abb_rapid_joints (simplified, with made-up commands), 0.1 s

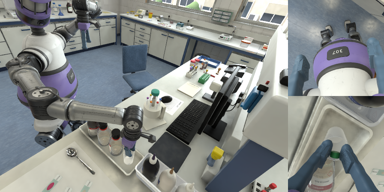R joints 95 54 -98 46 -85 89 -159, 571 -585 1027, 0 0 -100, -50 -86 0, 14. L joints 128 8 -80 93 -51 101 -87, 307 -29 1295, 0 0 -100, 0 -100 0, 100. Torso joints 288. Camera 531 -937 1609, 15 78 -61, 99 -10 11
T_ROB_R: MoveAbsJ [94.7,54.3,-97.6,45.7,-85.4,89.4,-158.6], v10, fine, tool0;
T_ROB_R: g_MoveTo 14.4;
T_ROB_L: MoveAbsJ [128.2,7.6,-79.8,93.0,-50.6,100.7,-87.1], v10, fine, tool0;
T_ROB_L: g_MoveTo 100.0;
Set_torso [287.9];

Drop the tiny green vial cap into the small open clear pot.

T_ROB_R: MoveAbsJ [94.8,54.4,-97.6,46.0,-85.5,89.4,-158.3], v20, fine, tool0;
T_ROB_R: g_MoveTo 6.5;
